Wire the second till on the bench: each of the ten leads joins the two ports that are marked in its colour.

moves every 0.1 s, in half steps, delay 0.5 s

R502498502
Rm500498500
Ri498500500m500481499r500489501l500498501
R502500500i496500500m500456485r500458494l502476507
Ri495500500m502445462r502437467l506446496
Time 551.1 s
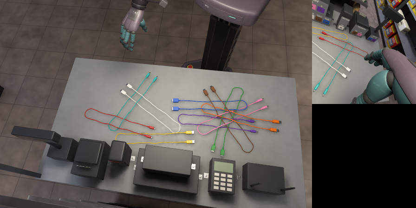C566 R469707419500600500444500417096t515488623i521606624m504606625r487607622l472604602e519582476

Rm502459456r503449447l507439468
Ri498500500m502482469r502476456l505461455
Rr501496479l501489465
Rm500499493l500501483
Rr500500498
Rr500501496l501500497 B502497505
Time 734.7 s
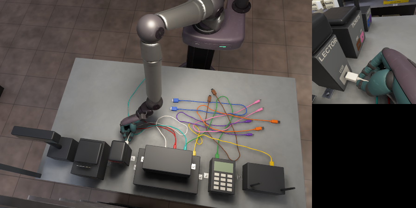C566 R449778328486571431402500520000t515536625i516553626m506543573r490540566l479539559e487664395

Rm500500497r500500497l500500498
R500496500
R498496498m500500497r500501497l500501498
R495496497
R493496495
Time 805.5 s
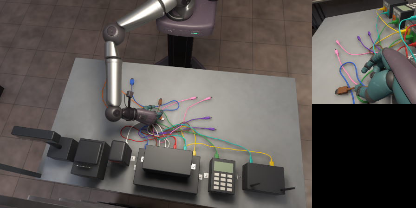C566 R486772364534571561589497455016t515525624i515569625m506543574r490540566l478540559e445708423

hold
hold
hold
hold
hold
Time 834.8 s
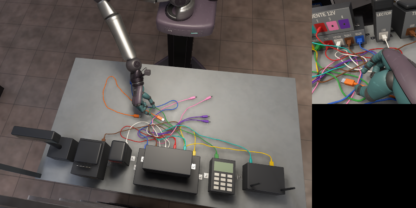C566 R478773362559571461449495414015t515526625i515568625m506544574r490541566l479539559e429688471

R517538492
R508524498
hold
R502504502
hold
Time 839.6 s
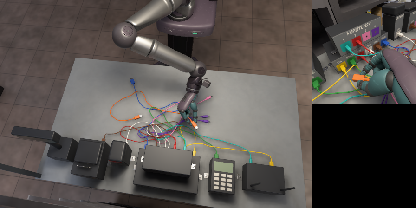C566 R533760339527569433409496459001t514536624i516560626m507545563r490543556l478542551e470690397

R574554425498544498500t504521492i504477491e680542502
R544556427498532498500t504526489i505472487m500499500l500499500e634552516
R518552433498520498500t505529487i506469485m500499501r500500501e596552520
R502544442t506532485i506466483e563542519
R494532454t507535482i506464480l501500501e538534514
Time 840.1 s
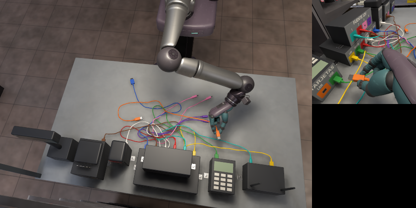C566 R560764327495569428400497504001t514536624i515560626m507546562r490543555l478542550e516699384

R493516469
hold
Rt506529487i505469485r500500499
Rt505522492i504476491m500501499l500500499
Rt505517494i503481493
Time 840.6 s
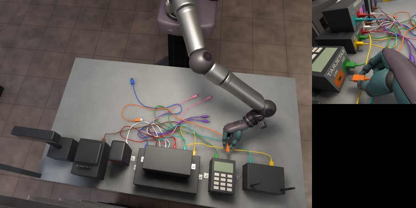C566 R567776313481568430403498523001t513536624i516560626m507545562r490543556l478542550e537709388

hold
Rm500500501
hold
R495496503
hold
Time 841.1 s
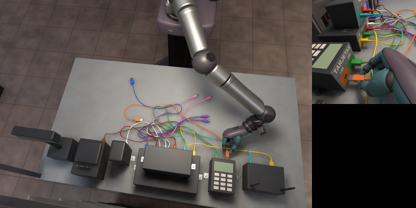C566 R567777310482568429403498523001t514536624i515560626m507545562r490543555l478542550e538710388

hold
hold
hold
R500498500500506498500
R502498498499512494500
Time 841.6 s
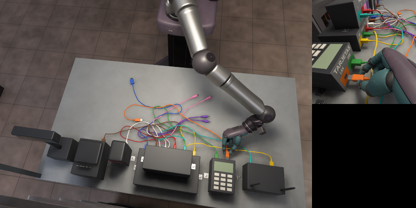C566 R566777310482568429403498523001t515536625i518560627m507546563r490543555l478542550e538710388

R503498495500516492500
R503498495500516492500
R499498496499510494500
R499498496t505517494i501480492l501500501
R497498495
R497498495
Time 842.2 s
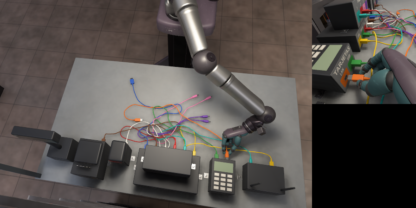C566 R566777309480568430404500527001t515536625i518560627m507546563r490543555l478542550e540711389

R497498495500500498500
R497498495499500496500
R494498493
R494498493499500494500t504522492i502478491
R494498491t505525490i503474489
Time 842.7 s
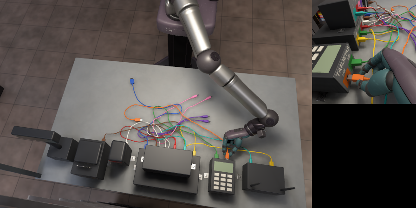C566 R567777308478569431405503532002t516536625i518560626m507546563r490543555l478542551e543712390

R494498489499500494500t506528488i505471487
R494498489499500494500t507532486i506469485
R493498487t508534483i507466482
R492498483497500497500t509536482i508465481
R492498481
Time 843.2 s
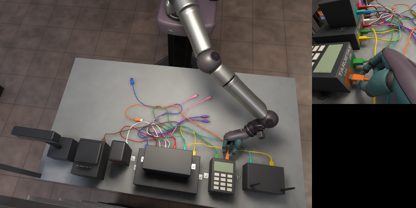C566 R567777307480569431406505532001t515536625i516559626m507546563r490543555l478542551e543711390

R491498479
R491498477
R491500479t507535483i508464481
hold
hold
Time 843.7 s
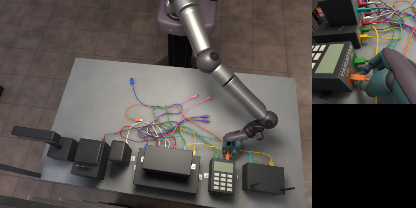C566 R567778305482570431406508533001t513537624i515560626m507546563r490543555l478542551e543711390

hold
hold
R490500484
R486498485
hold
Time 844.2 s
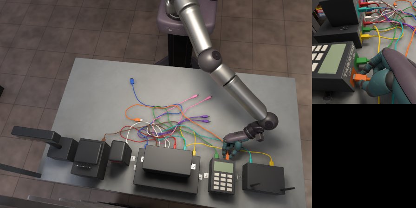C566 R566777304482570431406508533000t510539623i515561626m507546563r490543555l478542551e544712391

hold
R491500486
hold
hold
hold
R495500487
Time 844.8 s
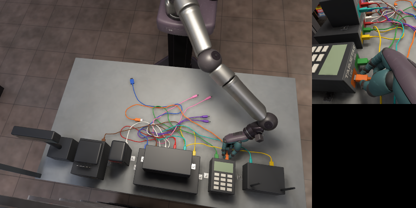C566 R566777303482570431406509533000t508539623i515561626m507546563r490543555l478542551e544712390

R497500484
hold
Rt511531485i508462480
hold
hold
R495500485
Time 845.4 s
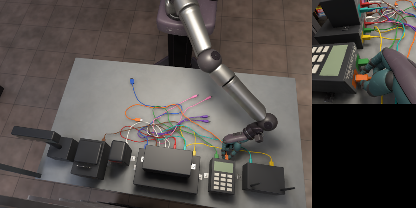C566 R566777303482570431406509533000t507540623i515562627m507546563r490543555l478542551e544712391

R496498482
hold
R497500484
hold
hold
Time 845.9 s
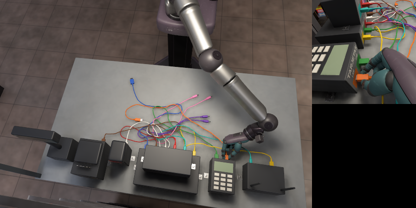C566 R566777302482570431406509533000t506542622i515563627m507546563r490543555l478542551e545712391

hold
R497500484
R498498482
R498498482
hold
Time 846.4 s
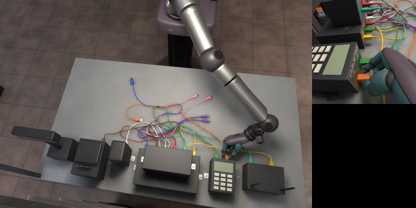C566 R566777302482570431406509533000t505543622i515564627m507546563r490543555l478542551e547713392

hold
hold
R496500493
R497500497
R498498502
R499498506
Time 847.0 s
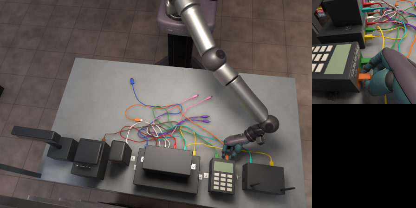C566 R566777301482570431406508534000t504544621i515565627m507546563r490543555l478542551e549713393

hold
hold
R498498502
hold
hold
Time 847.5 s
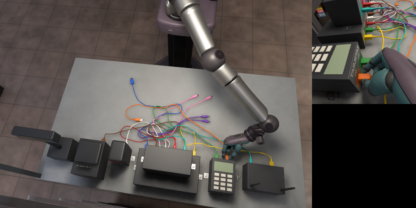C566 R566777301482570431406509533000t505543622i515564627m507546563r490543555l478542551e547712391

Rt509522490i505468487
Rt503508497i501489497
Rt500499500i500501500
Rt500497500i499503500
Rt500495500i499504499
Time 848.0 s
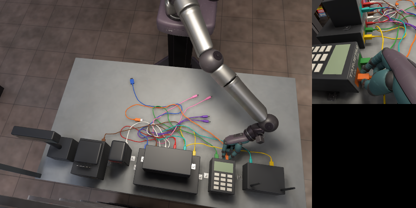C566 R566777302482569430406509533000t506543622i516564627m507546563r490543555l478542551e546712391

Rt505485501i499507498m500498504r500498504l500498504
Rt507486502i500505498m500497505r500499503l500499503
Rt507490502i500500499m500500506r500498507l500498505
R497494507i500497500m500500506r500499503
R500478518t503499500i500496500m500500506l500500502
R502460536t502500500m500500502r500500502l501500502
R497442562m499500502
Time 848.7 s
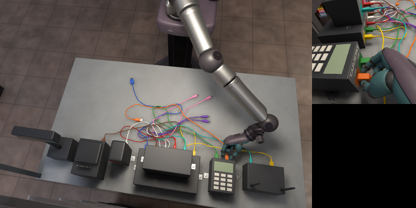C566 R566777302482569430406509532010t508532623i515571626m507544565r490542557l478541553e546712391

R488436586500498500500m499500502
R471436604500496500500r500500502l500500502
R453440615500492500500m500500501r500500502
R430450609500484502500
R407462600500474502500r500499501
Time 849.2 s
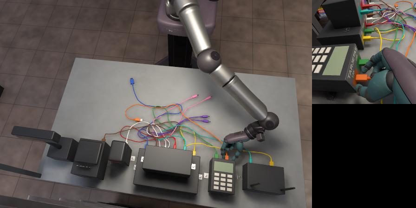C566 R567773305482569430406509532015t515526624i515568625m507544572r490541562l478540557e538707388

R382478579501462504500e380362522
R365488558501452504500
R352496544501446506500
R349502541503444505500
R352500536503442505500
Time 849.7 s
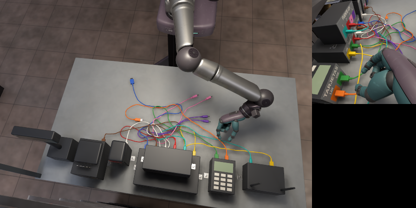C566 R558761326487569429404509526014t515526624i515568625m506543574r490541565l478539559e511693384

R356498535501442506500e355428603
R356498535501442506500e364434618
R358500535501440504500e368442635
R358498533501440504500e380452647
R358498533499440504500
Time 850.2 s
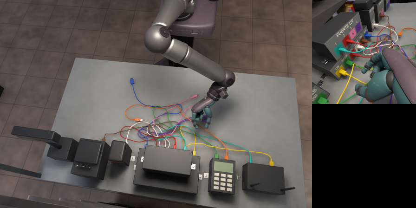C566 R530759336512569428401505489014t515526624i515568625m506543574r490540566l478539559e482668396

R358498533497440505500
R358500533497440505500e388536682
R357502531497440503500e386588701
R357504529497440505500e394648711
R355514529497440505500
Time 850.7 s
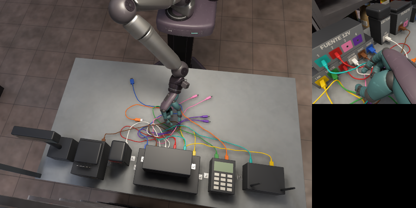C566 R501759343539570440415502448014t515526624i515568625m506543574r490540566l478539559e454656424

R359526529495442505500
R375544529495446503500
R400560530494450501500
R430562525496458499500
R451552521496466499500
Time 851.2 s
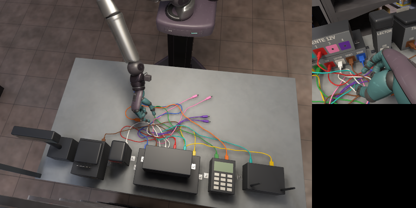C566 R473760349560570462446500416014t515526624i515568625m506543574r490540566l478539559e431676464

R474532514498478500500
hold
hold
hold
hold
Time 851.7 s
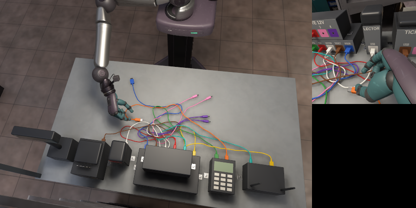C566 R450770355569571483481496402014t515526624i515568625m506543574r490540566l478539559e431711474

hold
hold
R504498499
hold
R504498499
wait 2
R516506499
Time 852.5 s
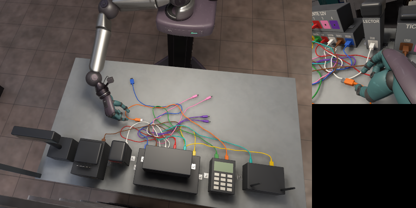C566 R447773357570571488488495401014t515526624i515568625m506543574r490540566l478539559e431713473

R530516496
R541526493
R545532492500502500500
R538536496
R528536498
R516534499
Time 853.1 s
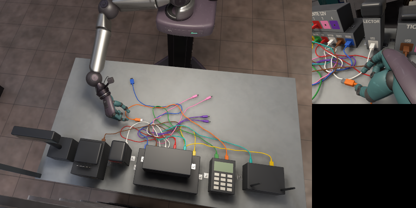C566 R449774356570571488488495401014t515526624i515568625m506543574r490540566l478539559e431714472

R510526500
R506516501
hold
R502502502
hold
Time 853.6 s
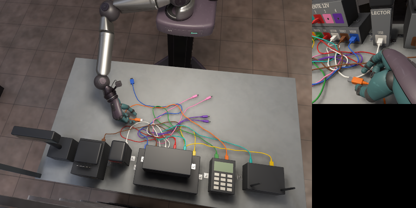C566 R456781355570570487487495401014t515526624i515568625m506543574r490540566l478539559e432717471

Rt499499501i500499500
hold
Rt499504500i500496500
Rt499505500
Ri500495500
Rt499504500i500494500
Rt499504500i500494500
Rt499504500i500492500
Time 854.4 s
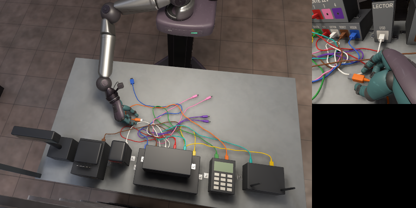C566 R457784355570570487487495401014t516527625i515568625m506543574r490540566l478539559e432719470

Rt499505500i500497499
Rt499505500
Rt500505500
Rt500504498i501491498
Rt500511495i502482495m500500498r500501498l500500498
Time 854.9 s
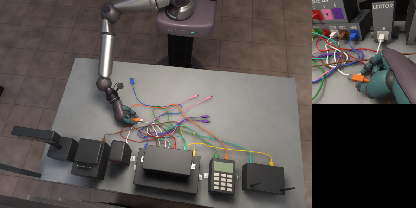C566 R457783354570570487486495401005t516533625i515565627m506543574r490540566l478539559e432719470

Rt501519492i504474491m500500497r500500497
R503494503t502521491i504474490m500500497l501500497
R503482503m500500497r500500497
R503466503i504475490m500500497r500500497l501501498
R500450502t501514495i503482494m500500497r500500497l501501498
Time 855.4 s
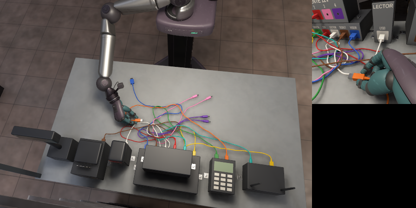C566 R457784354570570487486495401001t516538624i516564626m506543574r490540565l478539559e432719470

R502444502t501508497i502488496m500500497r500500497l500500498
R500448502m500500497l500500498e494472510
R502460502m500500497r500501497l500500498
Rt501511497i501489497m500500497l500501498
hold
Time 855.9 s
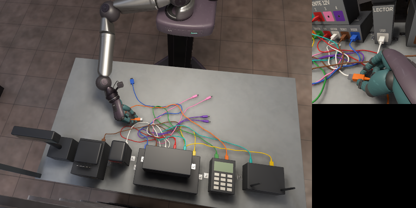C566 R457779355570571487487495401000t515537624i516561626m506544569r490540561l479540555e432715471

Rm500501498r499501499l500501499
hold
hold
Rr500502499l500501499 B502504500
B506514500
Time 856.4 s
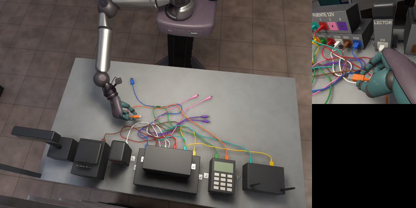C566 R457772355570571487487495401001t515536624i516561626m506544564r491541557l479541552e431711472

B513528500
B518541500
B522548501
B523550501
B521547501
B518540500
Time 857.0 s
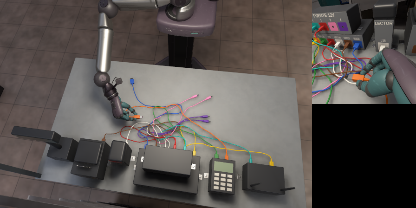C566 R460772353570570487487495401002t515536624i515561626m506545563r490543556l478542551e436711469

B512528500
B506513500
hold
hold
hold
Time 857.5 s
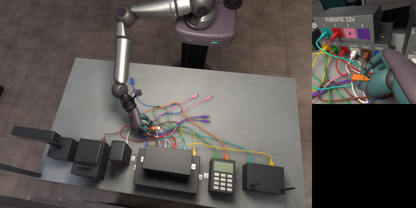C566 R484772336570571488487495401002t515536624i515561626m506545563r490543556l478542551e459711453

Rt500511496m500500499
hold
hold
hold
R514480507
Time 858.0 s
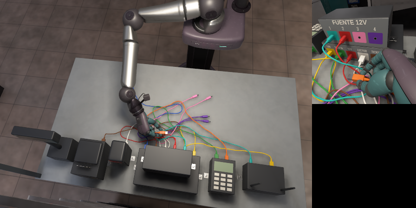C566 R488772333570570487487495401002t515536624i515561626m506545563r490543556l478542551e462711451

R525458511t501515495i503485495
R539434518500504500500t501517494i503484494
R552418523500512500500
R567404526500524500500i502484494
R582402527500538500500
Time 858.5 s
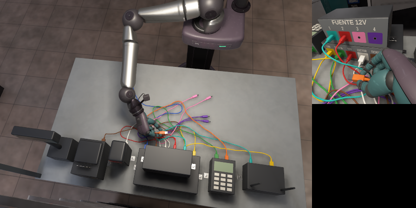C566 R489772333570571487487495401002t515536624i515561626m506545562r490543556l478542551e462711451

R604420518500548500500
R623446510500554498500
R635470497500556498500e581282343
R637486489500558500500t503519493i503482494e603326306
R636494485500560502500t503518494i503483494
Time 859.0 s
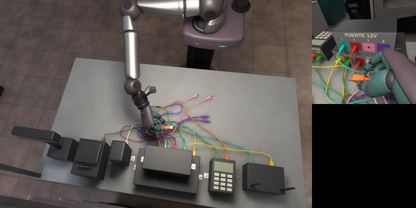C566 R498756337568571481478495403001t514536624i516560625m506545562r490543556l478542551e461690457

R636498485500560502500t503520493i503481493
R636498485501560504500t504523491i504477491
R640500484501560504500t504526488i504474488e622524306
R644500483501558504500t505529487i501471486
R648502482502558502500t509530485i496470483
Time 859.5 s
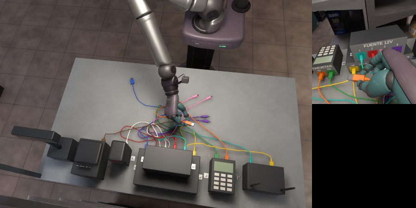C566 R525747336557570457442496419001t514536624i516561626m506545562r490543556l478542551e477649427

R650502482502558500500t514531484i502467482
R652502481502558500500t516532484i504468483e665584374
R652502481502558500500
R650506482502558500500e689564426
R640520476502560500500t511528487i504475489e705546454
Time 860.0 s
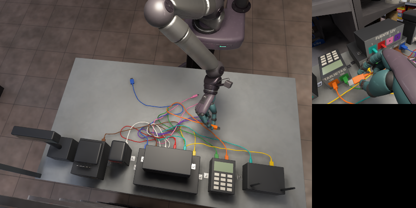C566 R553747331532570436413495451000t508539623i519559626m506545562r490543556l478542551e504652388

R632538467502560500500t506521491i503483493m500501499r500501499e712540478
R612564459500552500500t501517493i502487495r500500499e691558493
R592584451500540500500t499516494i502485495
R565596443500524498500t499518493i503480492m500500501
R544596437500512498500t500520491i505475490
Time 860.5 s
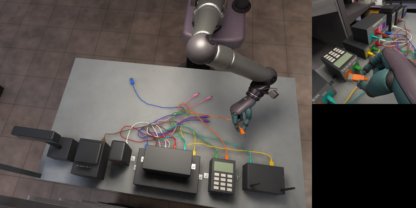C566 R583748327502571430400495492001t518536625i516559625m506545562r490543556l478542551e542666368

R523586436t500524489i505472488
R509572439t501527487i506470486r500500501
R499550447t501530485i507467483
R493532459t502531484i507465482
R494514473t501529486i507467484
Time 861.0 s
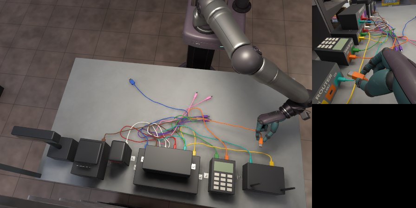C566 R603764317480572433403495524001t519538624i515562626m507546562r490543555l478542551e573683367

Rt500521491i505475490r499500499
Rt498513495i503482494m500500499
hold
R498498502m500499500
Rm500500501
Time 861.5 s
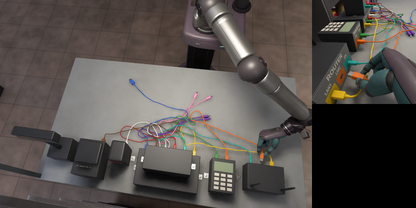C566 R605777305479572433403495525000t519538624i515561626m507545562r490543556l478542551e578695368

hold
hold
R495498503
R493498506
hold
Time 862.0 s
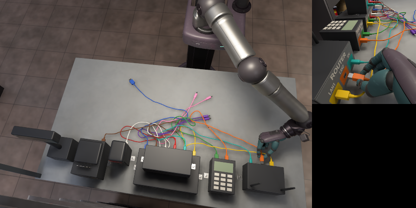C566 R605777304480572433403496524001t515537624i515561626m507545562r489543555l478542551e578695368

hold
R498498502
hold
hold
R500498498504502501500
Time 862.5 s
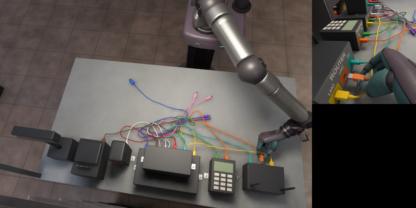C566 R604777304480572433403496524001t515537624i515561626m507545562r489543555l478542551e578695368

R500496492511504502500
R501496487513506501500
R501494487513506501500
R498496492510504500500
R496496493
R496498493
R496498493
